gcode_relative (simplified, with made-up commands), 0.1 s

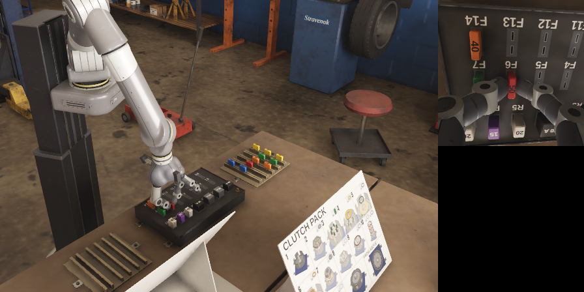R 437 -236 69, 5 10 -99, 44 89 12, 6, tips 0 -15 175, 30 99 175, 0 15 178, -30 102 174. Base. Camera 878 -1318 983, -21 83 -52, 97 26 2

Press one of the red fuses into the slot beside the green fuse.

G91 G1 X0.0 Y-0.1 Z2.1 A0.0 B0.0 C0.0 S9.2
M100 (index) 0.0 1.1 -0.6
M100 (ring) 0.0 -1.2 1.1
